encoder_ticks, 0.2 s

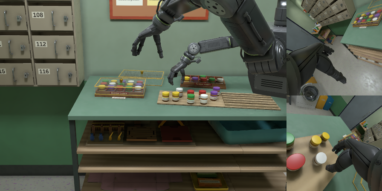R joints 74 60 -88 84 102 -44 -33, 570 -287 85, -1 0 -100, 67 74 -1, 47, tips 13 9 105, 20 69 106, 5 69 105, -9 34 55, -18 33 50. L joints -14 129 30 125 96 -55 59, 462 236 349, 0 0 -100, -100 0 0, 81, tips 13 10 103, 18 -89 104, 3 -90 105, -11 -90 102, -24 -88 86. Torso joints 739. Base. Camera -62 1192 581, 47 -82 -34, -87 -50 1
2890,2726,1045,3004,3213,1542,1678,47,13,9,105,20,69,106,5,69,105,-9,34,55,-18,33,50,1886,3517,2389,3465,3135,1428,2722,81,13,10,103,18,-89,104,3,-90,105,-11,-90,102,-24,-88,86,739,0,0,2048

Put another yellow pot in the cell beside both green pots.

2900,2617,1045,2957,3257,1501,1574,47,13,9,105,20,69,106,5,69,105,-9,34,54,-18,33,51,1886,3516,2389,3466,3134,1428,2723,81,13,10,103,18,-89,104,3,-90,105,-11,-90,102,-24,-88,86,740,0,0,2048
